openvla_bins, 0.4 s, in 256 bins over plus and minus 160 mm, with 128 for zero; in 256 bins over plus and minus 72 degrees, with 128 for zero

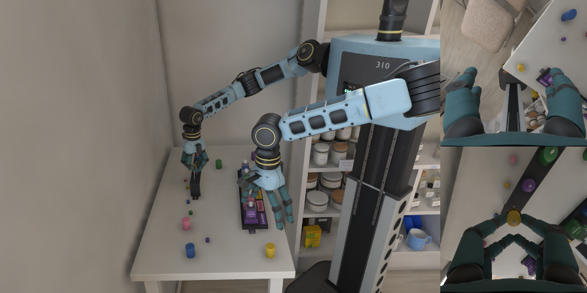R -97 85 1173, 4 89 46, 85 -27 45, 16, tips 19 -16 130, 19 17 131, -19 6 127, -19 -6 127. L 120 160 766, 4 89 46, -59 -35 73, 112, tips 19 66 131, 19 -66 131, -19 -66 131, -19 66 131. Base. Camera 741, -4 -89 -46

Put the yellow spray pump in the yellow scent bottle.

141 89 108 126 80 103 3 128 128 128 128 128 128 128 128 128 128 128 128 128 128 128 128 128 128 255 128 128 128 128 128 128 128 128 128 128 128 128 128 128 128
